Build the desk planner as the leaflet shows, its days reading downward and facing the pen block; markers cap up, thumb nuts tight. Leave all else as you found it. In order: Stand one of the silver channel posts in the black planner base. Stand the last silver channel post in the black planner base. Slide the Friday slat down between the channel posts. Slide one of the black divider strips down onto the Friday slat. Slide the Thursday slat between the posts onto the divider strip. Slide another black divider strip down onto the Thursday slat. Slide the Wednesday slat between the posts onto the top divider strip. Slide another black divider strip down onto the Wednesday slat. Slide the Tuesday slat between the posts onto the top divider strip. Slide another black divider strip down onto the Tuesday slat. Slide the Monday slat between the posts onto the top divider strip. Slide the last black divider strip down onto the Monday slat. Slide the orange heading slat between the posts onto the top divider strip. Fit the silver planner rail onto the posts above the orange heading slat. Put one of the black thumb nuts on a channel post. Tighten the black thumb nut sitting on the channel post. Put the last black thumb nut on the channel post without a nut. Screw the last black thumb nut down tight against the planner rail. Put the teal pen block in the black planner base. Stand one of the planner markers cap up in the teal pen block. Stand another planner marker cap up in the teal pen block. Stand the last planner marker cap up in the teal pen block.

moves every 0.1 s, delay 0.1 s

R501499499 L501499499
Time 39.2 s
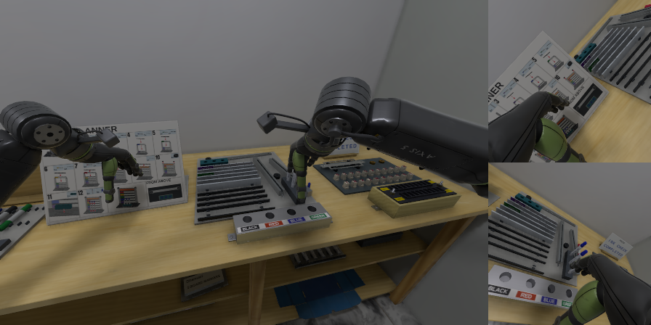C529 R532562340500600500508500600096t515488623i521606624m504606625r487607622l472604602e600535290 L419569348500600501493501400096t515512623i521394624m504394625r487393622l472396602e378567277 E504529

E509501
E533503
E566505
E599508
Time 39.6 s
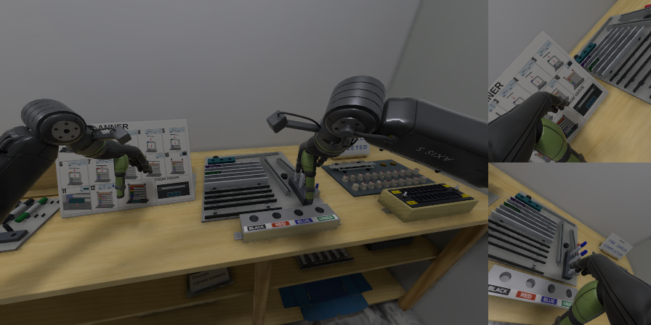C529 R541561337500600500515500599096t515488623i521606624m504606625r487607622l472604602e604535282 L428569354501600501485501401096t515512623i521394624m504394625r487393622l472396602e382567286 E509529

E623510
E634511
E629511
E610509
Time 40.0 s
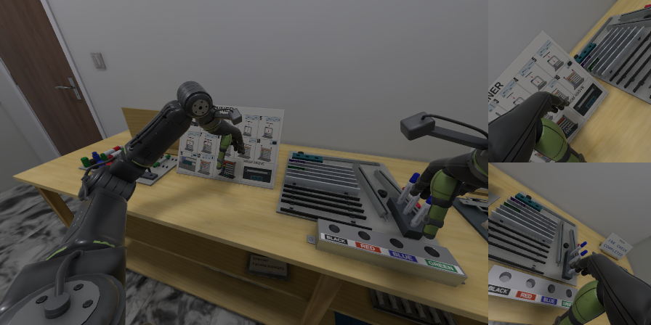C531 R590560303500600500562500578096t515488623i521606624m504606625r487607622l472604602e617534223 L500568374501600500438501422096t515512623i521394624m504394625r487393622l472396602e427566337 E538531

E578506
hold
hold
hold
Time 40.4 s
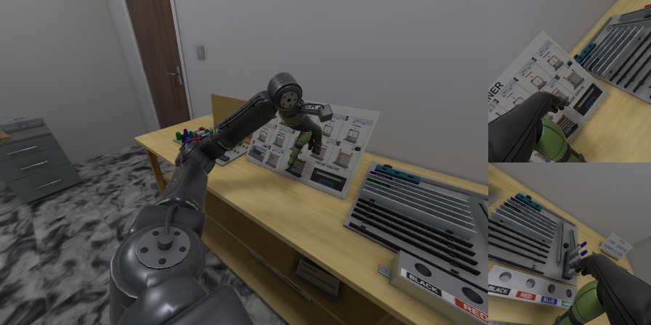C533 R610560270500600500584500554096t515488623i521606624m504606625r487607622l472604602e610533186 L548568366501600500416501446096t515512623i521394624m504394625r487393622l472396602e466566355 E557533

hold
hold
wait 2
R500498499 L500497499
R500494499e500495500 L500493499e500495500
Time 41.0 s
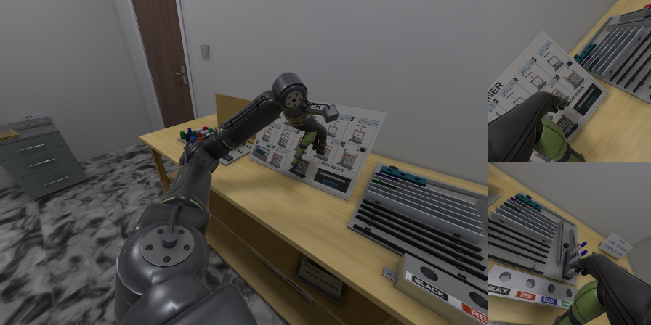C533 R610560268500600500585500553096t515488623i521606624m504606625r487607622l472604602e609533184 L549568365501600500415501447096t515512623i521394624m504394625r487393622l472396602e468566355 E558533

R499489499e500489500 L499488499e499489500
R499483498e500484500 L499483499e499484500
R499479498e500481500 L500479498e501481500
R500474499e499478501 L500474498e503478500
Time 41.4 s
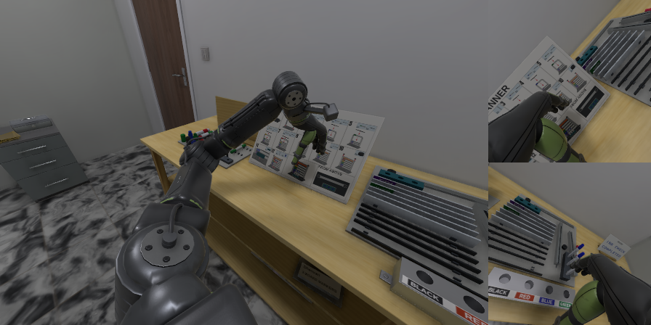C533 R610559268500600500585500553096t515488623i521606624m504606625r487607622l472604602e609534184 L549567365501600500415501447096t515512623i521394624m504394625r487393622l472396602e468566355 E558533

R500476499e500479501 L500475499e502480500
R500478498e500480500 L499477499e501480500
R500479498e500480500 L500478499e500480500
R500480498e500481500 L500480498e499481500
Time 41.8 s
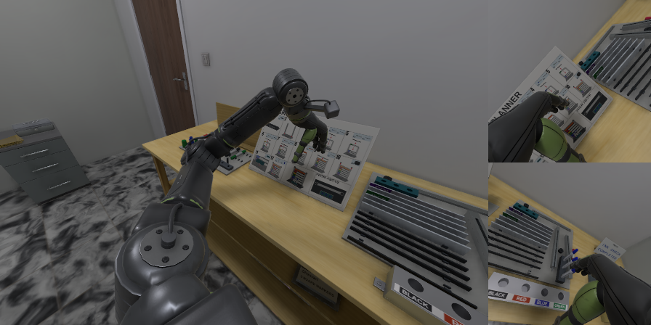C533 R610558268500600500585500553096t515488623i521606624m504606625r487607622l472604602e609533185 L549566365501600500415501447096t515512623i521394624m504394625r487393622l472396602e469566355 E558533

R499480499e500481500 L500479498e500481500
R499481499e500481500 L499480498e500482500
R500481499e500481500 L499481499e499482500
R500481498e500482500 L500482499e499482500
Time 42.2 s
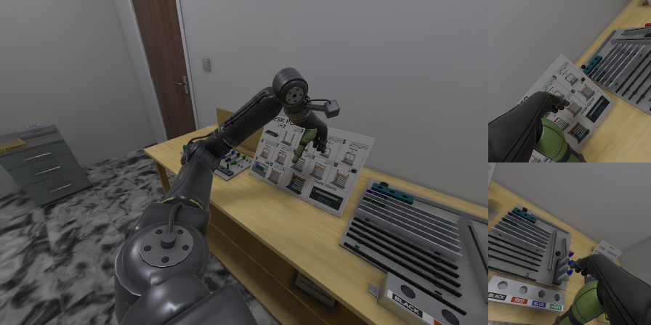C533 R610558268500600500585500553096t515488623i521606624m504606625r487607622l472604602e609533185 L549566365501600500415501447096t515512623i521394624m504394625r487393622l472396602e469566355 E558533

R500480498e500482500 L500479499e501481500
R499481498e500482500 L500479498e501481500
R499482498e501482500 L500481498e500482500
R500479499e500480500 L499479498e500481500
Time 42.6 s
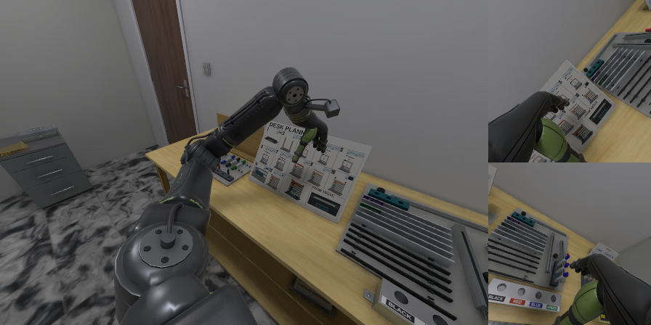C533 R610558268500600500585500553096t515488623i521606624m504606625r487607622l472604602e609533184 L549565365501600500415501447096t515512623i521394624m504394625r487393622l472396602e469566355 E558533

R500478499e500480501 L499479499e500481500
R499479498e500481501 L499479499e500480500
R499480498e500481500 L500480498e500481500
R500481498e500481500 L500480498e500481500
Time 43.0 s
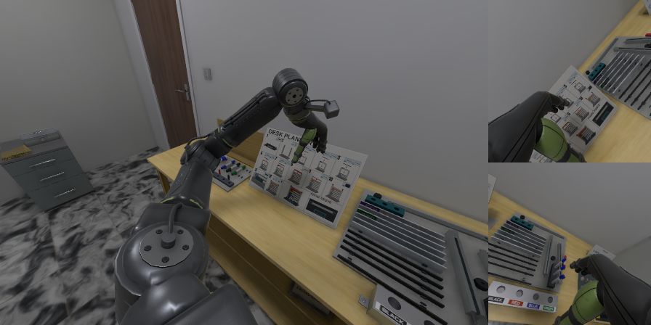C533 R610558268500600500585500553096t515488623i521606624m504606625r487607622l472604602e609533184 L549566365501600500415501447096t515512623i521394624m504394625r487393622l472396602e469566355 E558533

R500484499e501483500 L500483498e499482500
R500489499e501487500 L499488499e497485499
L499494499
R499498498
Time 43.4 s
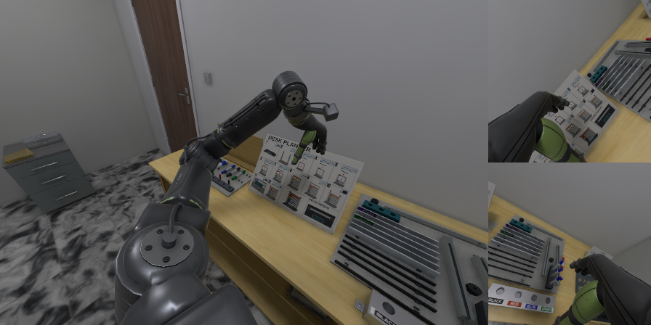C533 R610560268500600500585500553096t515488623i521606624m504606625r487607622l472604602e609533184 L549567365501600500415501447096t515512623i521394624m504394625r487393622l472396602e468566355 E558533

hold
hold
hold
hold
R499500499501500501500
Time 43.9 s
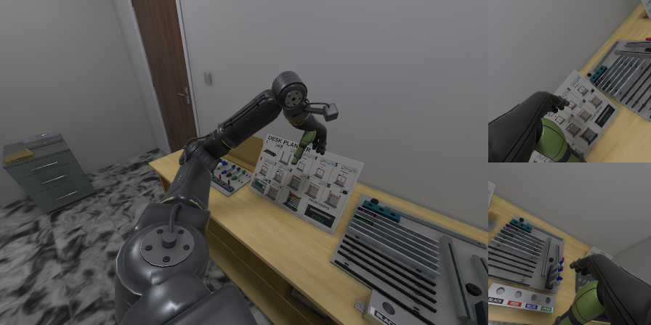C533 R610559268500600500585500553096t515488623i521606624m504606625r487607622l472604602e609533184 L549567365501600500415501447096t515512623i521394624m504394625r487393622l472396602e468565355 E558533

R496501500502500502500
R493503501503500505500
R489504503504500509500e501502498
R485505505506500512500e501502496
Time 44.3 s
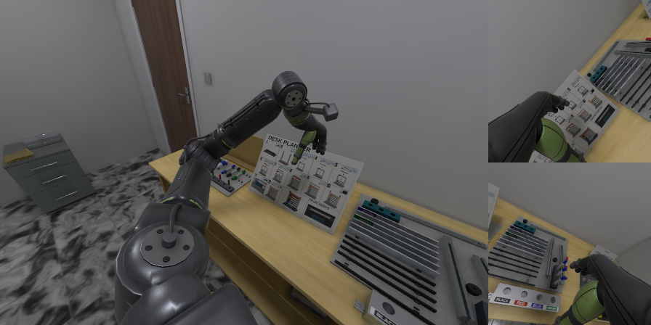C533 R607561269494600503585504553096t515488623i521606624m504606625r487607622l472604602e609534184 L549567365501600500415501447096t515512623i521394624m504394625r487393622l472396602e468565355 E558533

R481506507508500515500e502505494
R477507507509501519500e502507494
R473505507510502523500e502508493
R469502508511503526500e502509492
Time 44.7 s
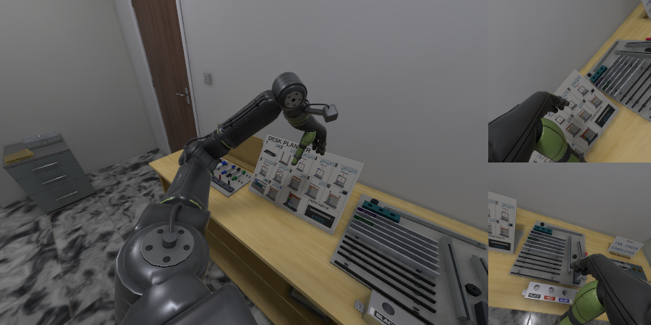C533 R598564273469594515583519553096t515488623i521606624m504606625r487607622l472604602e610536182 L549568365501600500415501447096t515512623i521394624m504394625r487393622l472396602e467565355 E558533

R467497508511505529500e502510492
R465493508511507534500e502511490
R465486508511509538500e502513489
R468480506510510542500e501512488
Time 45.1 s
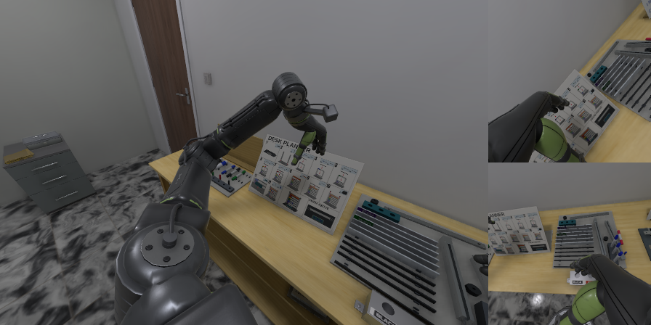C533 R581562278433566533572547552096t515488623i521606624m504606625r487607622l472604602e611540178 L549568365501600500415501447096t515512623i521394624m504394625r487393622l472396602e467565355 E558533

R472473505509512545500e501514486
R479466505507514549500e501515485
R488461504506515553500e500515485
R500459503503516555500e499513486
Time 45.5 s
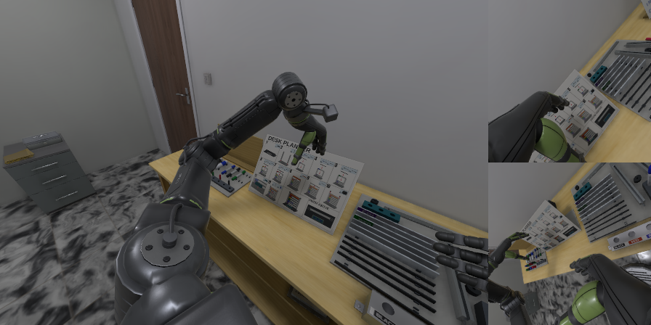C533 R570547283416505554535580549096t515488623i521606624m504606625r487607622l472604602e611546172 L549568365501600500415501447096t515512623i521394624m504394625r487393622l472396602e467565355 E558533

R514459502501517558500e499516484
R526462502499518560500e498515485 Le502501500
R537467501498518562500e497512486
R547476500497517563500e497512488 Le502503500
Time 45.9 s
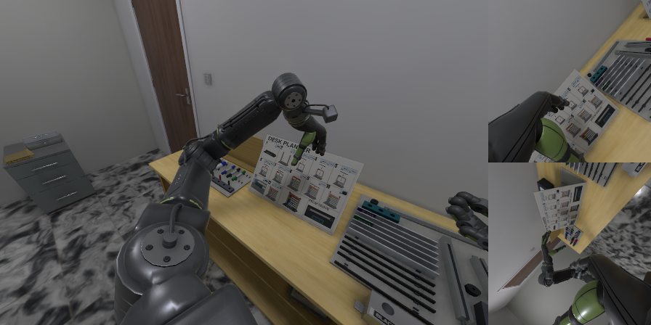C533 R579528285458445572472583548096t515488623i521606624m504606625r487607622l472604602e610551166 L549568365501600500415501447096t515512623i521394624m504394625r487393622l472396602e467565355 E558533

R554484499497516564500e498512492
R557494499497516564500
R558506500496515564500
R553515501496514562500
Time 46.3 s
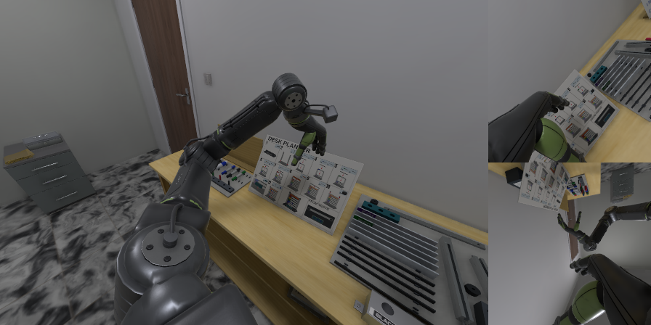C533 R606524286536446576425532558096t515488623i521606624m504606625r487607622l472604602e609556162 L549568365501600500415501447096t515512623i521394624m504394625r487393622l472396602e467566355 E558533

R546521501496513560500e502504506
R537528501496513559500
R528532501495512556500
R520533501494513554500
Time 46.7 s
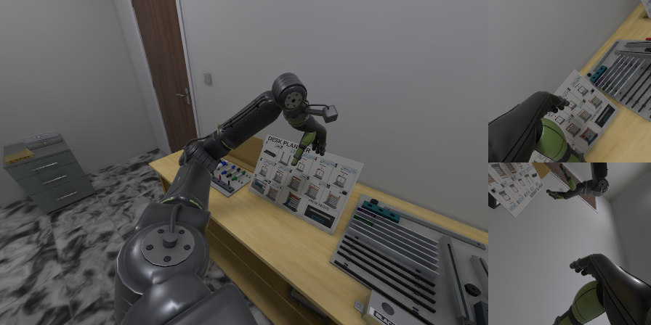C533 R627537286575506566439470573096t515488623i521606624m504606625r487607622l472604602e610558163 L549568365501600500415501447096t515512623i521394624m504394625r487393622l472396602e467566355 E558533

R513532499493513550500e504500515
R507531495492513545500e503501514
R502529489490513541500e503500512
R499524484489512536500e502499510
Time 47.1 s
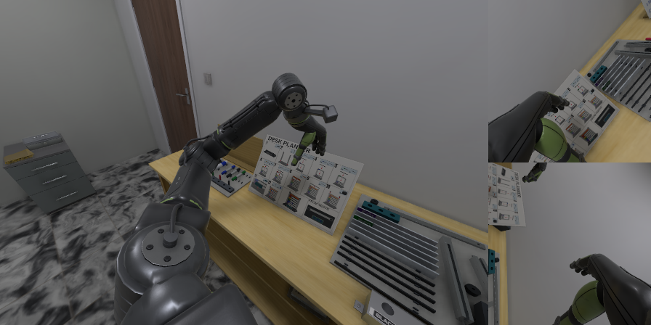C533 R632554285560565547487450586096t515488623i521606624m504606625r487607622l472604602e611558169 L549568365501600500415501447096t515512623i521394624m504394625r487393622l472396602e467566355 E558533

R498519480488511531500e502500507
R497512477487509525500e501498505
R497509474487506521500e501499503
R498505472488503517500e501501501
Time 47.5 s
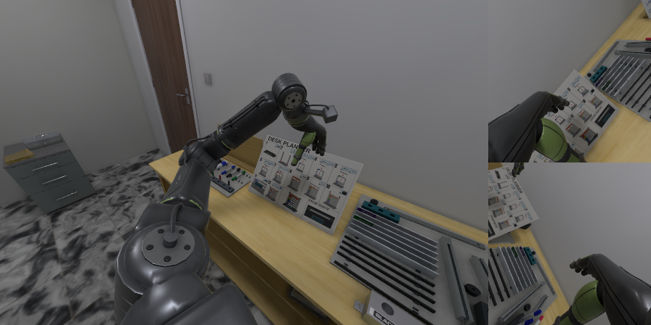C533 R629563275530592525520469593096t515488623i521606624m504606625r487607622l472604602e612558172 L549568365501600500415501447096t515512623i521394624m504394625r487393622l472396602e467566355 E558533

R497502472489501513500e501502500
R497499474490500511500e501500500
R497498475491499510500e501499500
R497497478493498508500e500500499
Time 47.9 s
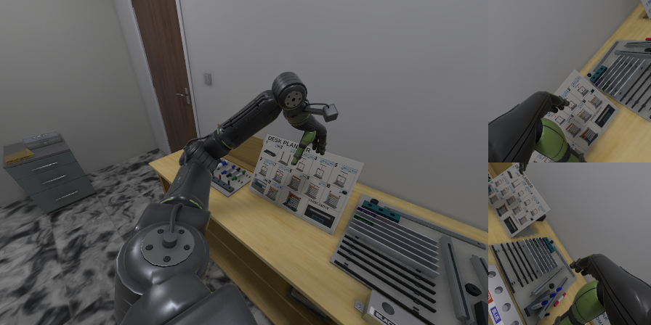C533 R628564263511599509526488596096t515488623i521606624m504606625r487607622l472604602e612557171 L549567365501600500415501447096t515512623i521394624m504394625r487393622l472396602e467566355 E558533

R497497481494498506500e500500499
R497497484495498505500e500500499
R497497488497498504500
R498498491498499502500
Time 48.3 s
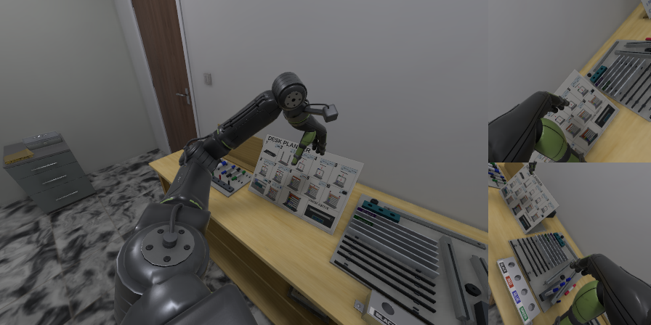C533 R626563256501600501523499597096t515488623i521606624m504606625r487607622l472604602e611557170 L549568365501600500415501447096t515512623i521394624m504394625r487393622l472396602e467566355 E558533

hold
R499499498
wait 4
R499498498
hold
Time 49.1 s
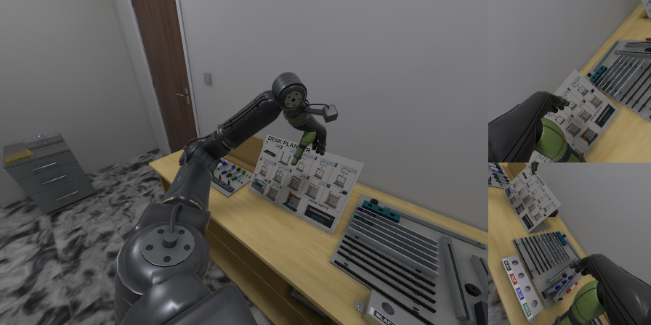C533 R626563254500600500523500597096t515488623i521606624m504606625r487607622l472604602e611557170 L549568365501600500415501447096t515512623i521394624m504394625r487393622l472396602e467566355 E558533

R499498498
hold
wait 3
Li501500500m501500500r500516501l500505502
Li502500500r500543492l502529507
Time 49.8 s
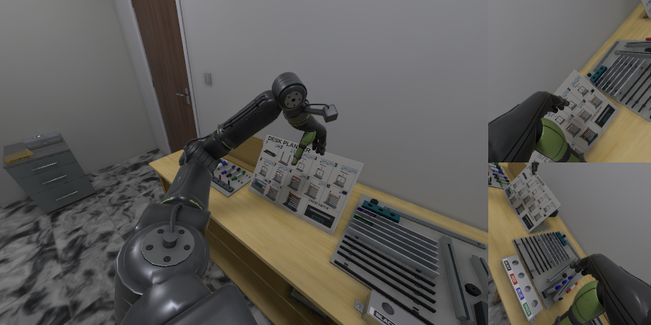C533 R626562254500600500523500597096t515488623i521606624m504606625r487607622l472604602e611557170 L549568365501600500415501447096t515512623i521394624m504394625r487394622l472396602e467566355 E558533

Li502500500m502500500r502562465l506558491
Lr503547448l507558463
Ll504532455
Ll501507468
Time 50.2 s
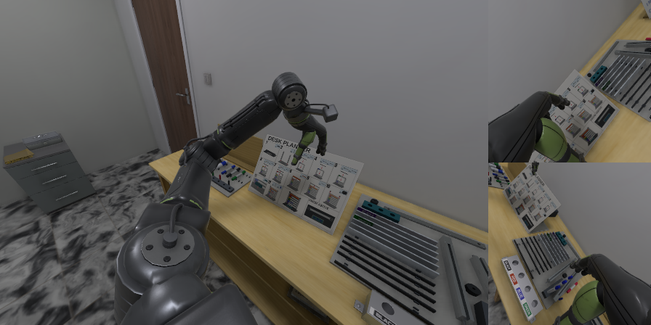C533 R626562254500600500523500597096t515488623i521606624m504606625r487607622l472604602e611557170 L549568365501600500415501447096t515512623i523394624m506394625r490460579l479461582e467566355 E558533

Ll500500490
Lr500499496l501499495
Lr500499496
Ri501500500m501500500r500484501l500495502
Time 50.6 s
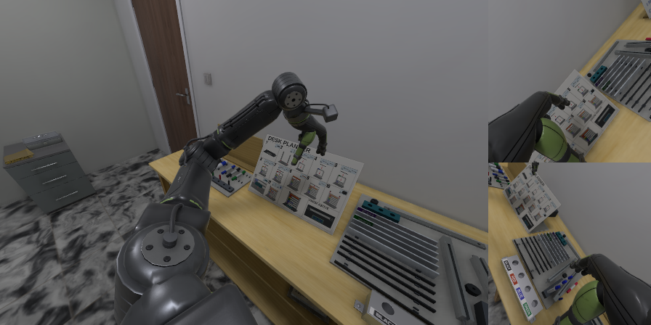C533 R626562254500600500523500597096t515488623i521606624m504606625r487607622l472604602e611557170 L549568365501600500415501447096t515512623i523394624m506394625r490460568l479461561e467566355 E558533

Ri502500500r500456492l502471507
Ri502500500m502500500r502438465l506442491
Rr503453448l507442463
Rl505468455
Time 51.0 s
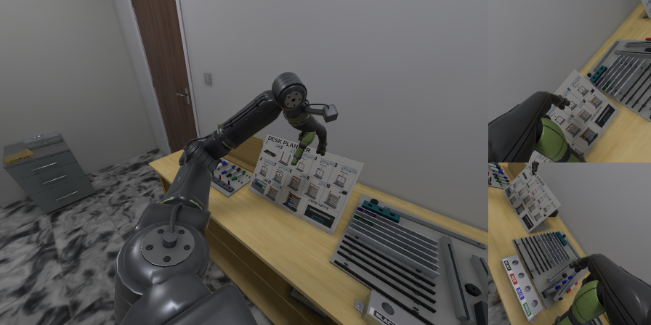C533 R626562254500600500523500597096t515488623i523605624m506606625r489549600l475556603e611557170 L549568365501600500415501447096t515512623i523394624m506394625r490460566l479461560e467566355 E558533

Rr501497481l501493468
Rl500500490
Rt500503501i500496501m500496500r500501495l500501495 Lt500497501i501504501m500504500
Rt500512501i500485501m500488500r500501496 Lt500488501i501515501m500512500
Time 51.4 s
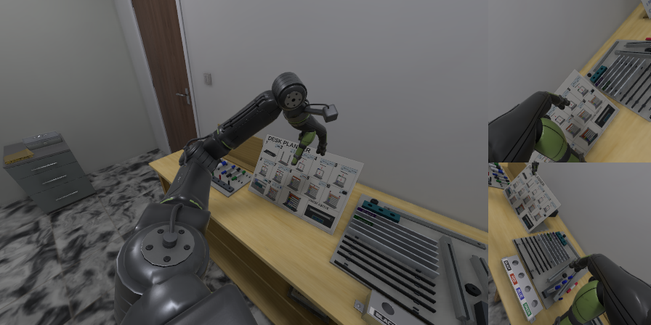C533 R626562254500600500523500597096t515488623i523605624m506606625r490539570l479538562e611557170 L549568365501600500415501447096t515512623i523395624m506394625r490460566l479461560e467566355 E558533

Rm500488500 Lm500512500
Rt500512500i501489500m500488500 Lt500488500i500511500m500512500
Rt500511500i501489500m500488500 Lt500489500i500511500m500512500
Rt500513500i500488500m500488500 Lt500487500i500512500m500512500
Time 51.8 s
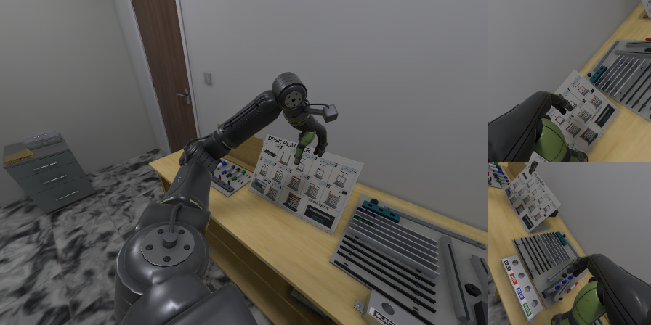C533 R626562254500600500523500597073t515502624i524589626m506591625r490540566l478539560e611557170 L549568365501600500415501447073t515498624i524411626m506409625r490460566l479461560e467566355 E558533

Rt500513500i500489500m500488500 Lt500487500i500511500m500512500
Rt500511500i500490500m500488500 Lt500489500i500510500m500512500
Rt500509500i500495500m500495500 Lt500491500i500505500m500505500
Rt500502500i500496500m500495500 Lt500498500i500504500m500505500
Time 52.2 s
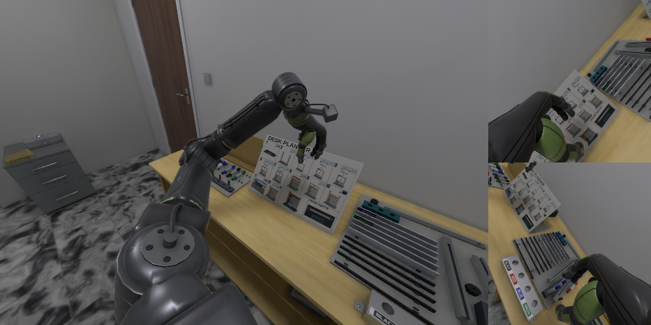C533 R626562254500600500523500597043t515517624i524575626m506576625r490540566l478539560e611557170 L549568365501600500415501447043t515483624i524425626m506424625r490460566l479461560e467566355 E558533

Rt500503500 Lt500497500
Rt500504499i500496499m500496499 Lt500496499i499504499m500504499
Rt500501500i500499500m500499500 Lt500499500i500501500m500501500
Rt500501500i500501500 Lt500499500i500499500
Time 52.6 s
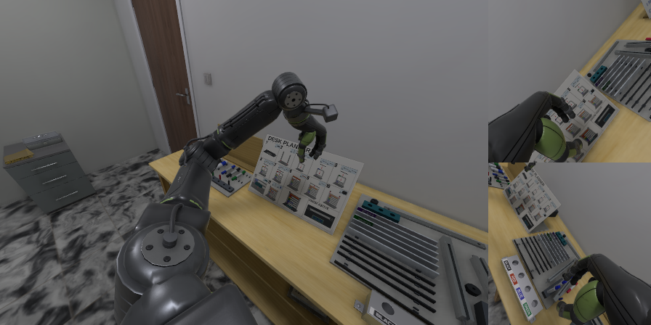C533 R626562254500600500523500597035t515522624i524571625m506572625r490540566l478539560e611557170 L549568365501600500415501447035t515478624i524429625m506428625r490460566l479461560e467566355 E558533

hold
Ri500501500 Li500499500
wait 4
L499498498
hold
L499498498
hold
hold
B502498497
B509491484
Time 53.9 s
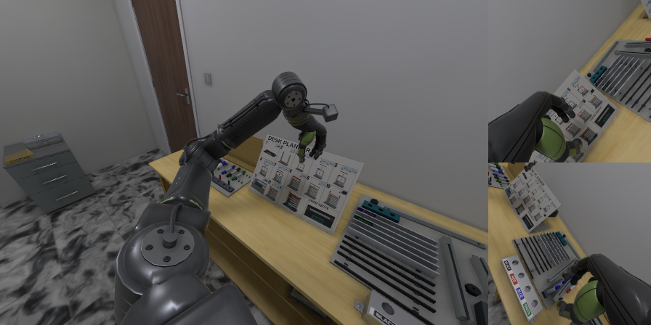C533 R626562254500600500523500597036t515521624i524572625m506573625r490540566l478539560e611557170 L549567365501600500415501447036t515479624i524428625m506428625r490460566l479461559e467566355 E558533

B519480466
R505502496500500501500 B527470452
B530467448
R506502497 B527471454
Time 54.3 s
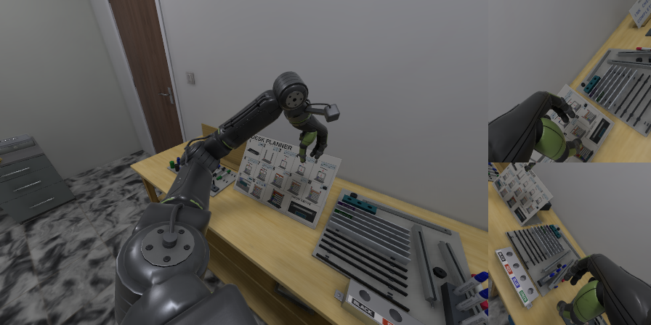C533 R627562253501600499523500597036t515521624i524572625m506573625r490540566l478539560e614557168 L550567364502600500415501447036t515479624i524428625m506428625r490460566l479461559e471566354 E558533

B518480468
B508491485
B507494487
B517489473
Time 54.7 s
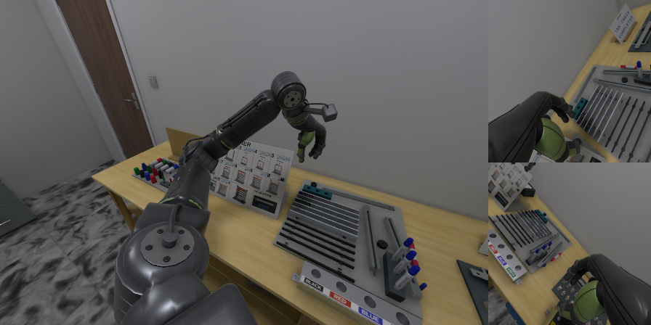C533 R624563254499600500523500597036t515521624i524572625m506573625r490540566l478539560e608557170 L547567365500600500415500447036t515479624i524428625m506428625r490460566l479461559e463565356 E558533

B528481455
R516507498500500502500 B535476446
B535475448
B527480460
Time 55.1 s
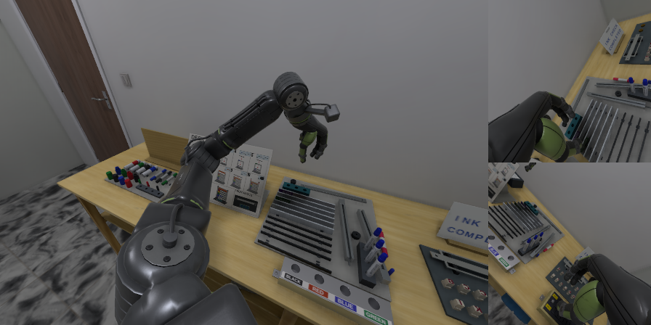C533 R627562253500600499522501597036t515521624i524572625m506573625r490540566l478539560e614557169 L551567364501600500415501447036t515479624i524428625m506428625r490460566l479461559e471566354 E558533

B514490479
hold
hold
hold
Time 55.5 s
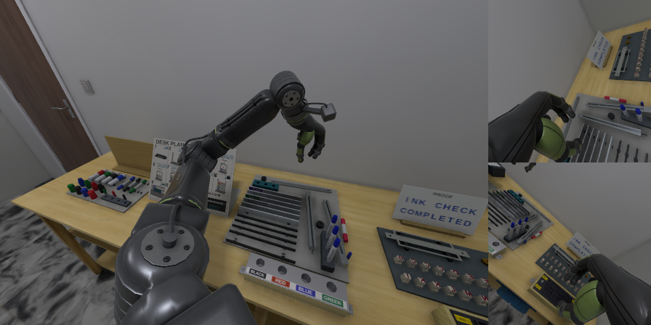C533 R623563253499600500522500597036t515521624i524572625m506573625r490540566l478539560e608557170 L547567364500600500415500447036t515478624i524428625m506428625r490460566l479461559e463565356 E558533

hold
hold
R505502498
hold
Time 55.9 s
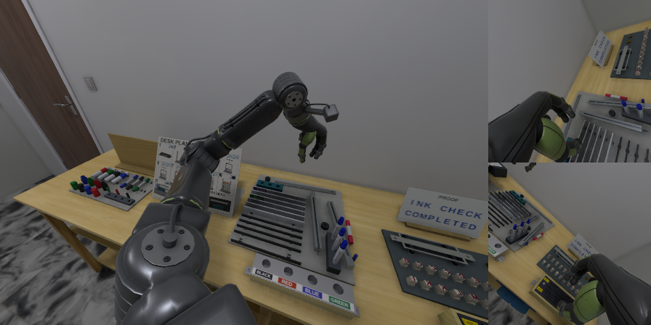C533 R626562254500600499522501597036t515521624i524572625m506573625r490540566l478539560e612557170 L549568365501600500415500447036t515478624i524428625m506428625r490460566l479461559e468566355 E558533

hold
hold
L499500500500499500500
L500502503499496500500
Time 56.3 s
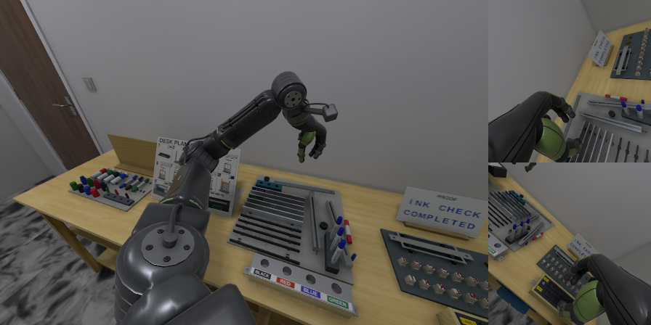C533 R625562254500600500522500597036t515521624i524572625m506573625r490540566l478539560e611557170 L549567365501600500415501447036t515478624i524428625m506428625r490460566l479461559e467565355 E558533

L498505507498491501500
L494509514497484501500
L491513519495478501500
L490517524494473501500
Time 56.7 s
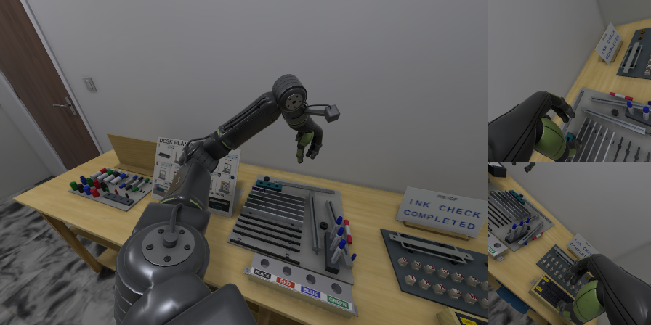C533 R625562254500600500522501597036t515521624i524572625m506573625r490540566l478539560e611557170 L548570368500600497423498436036t515478624i524428625m506428625r490460566l479461559e467566355 E558533

L489519526494470501500
L489519527494469501500
L489519527493469501500
L490519526493470501500
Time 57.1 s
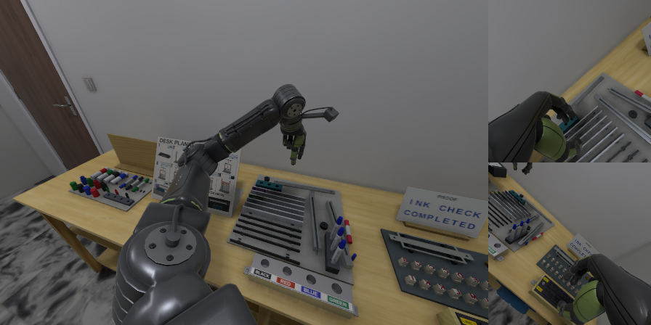C533 R625562254500600500522500597036t515521624i524572625m506573625r490540566l478539560e611557170 L543578380503599487458489410036t515478624i524428625m506428625r490460566l479461559e467568355 E558533

L489519526494470502500
L488519526494470502500
L489519526494470502500
L489519526494469501500
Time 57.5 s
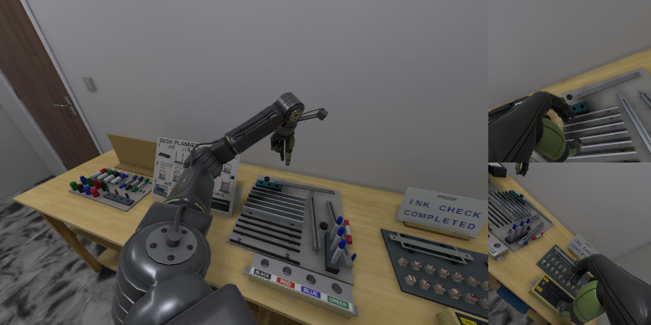C533 R625562254500600500522501597036t515521624i524572625m506573625r490540566l478539560e611557170 L539587392509597478502478402036t515478624i524428625m506428625r490460566l479461559e470570355 E558533

L489518525494470501500
L489517523494472502500
L491515520495476502500
L493511514496482501500
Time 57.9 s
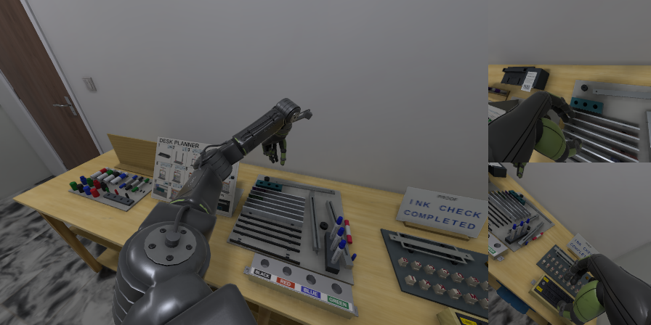C533 R625562254500600499522501597036t515521624i524572625m506573625r490540566l478539560e611557170 L535596403518595474545469416036t515478624i524428625m506428625r490460566l479461559e478571354 E558533

L495506509498488500500
L497502504500494500500
L499499500500498500500
hold
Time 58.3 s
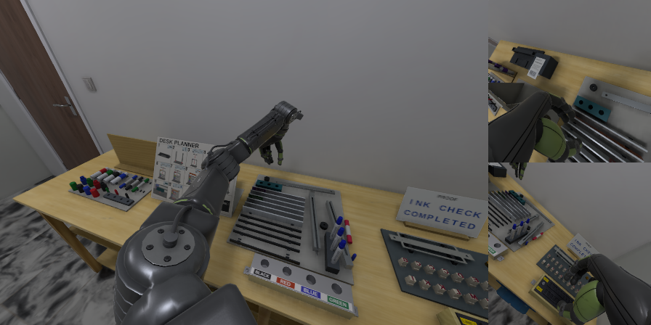C533 R625562254500600499522501597036t515521624i524572625m506573625r490540566l478539560e611557170 L533600408522594474561466428036t515478624i524428625m506428625r490460566l479461559e482571354 E558533

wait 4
L500498498
hold
hold
L503501495502505501500t500497500i500502500m500502500e498499501
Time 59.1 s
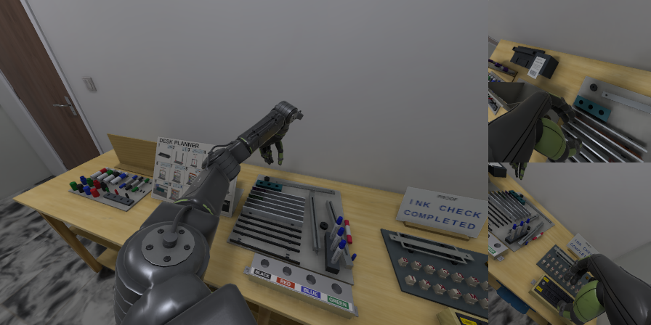C533 R625562254500600499522501597036t515521624i524572625m506573625r490540566l478539560e611557170 L533600408522594474561465429036t515478624i524428625m506428625r490460566l479461559e483571354 E558533

L506503492504511502500t500491498i499505499m500505498r500500498l500500498
L509506487506519503500t500496499i500502499m500502499r500500499l500501500
L513509482507525503500t500502500i500499500m500499500r500500501l500500501
L515511479509529504500t500505501r500500501l500500501
